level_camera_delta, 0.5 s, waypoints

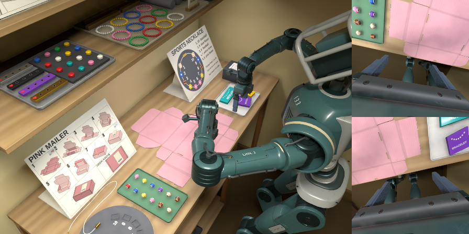R 314 926 1149, 1 100 0, 54 0 84, 110. L 120 922 854, 0 100 1, 54 0 84, 110. Base. Camera 1098, 0 66 75, 100 0 0

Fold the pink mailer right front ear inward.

R498586501500500500456 L522588528499500500456
